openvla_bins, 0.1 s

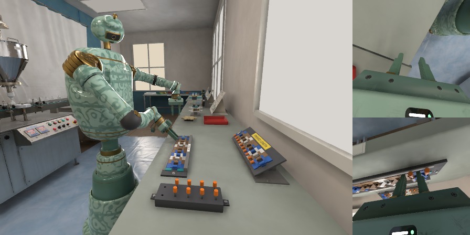R -2 122 1021, 71 71 4, 15 -21 97, 27. L -2 -29 1289, 1 98 22, -100 3 -7, 42. Base. Camera 365, -2 -98 -21

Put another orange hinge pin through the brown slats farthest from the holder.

126 118 124 126 127 127 62 128 128 128 128 128 128 96 128 128 128
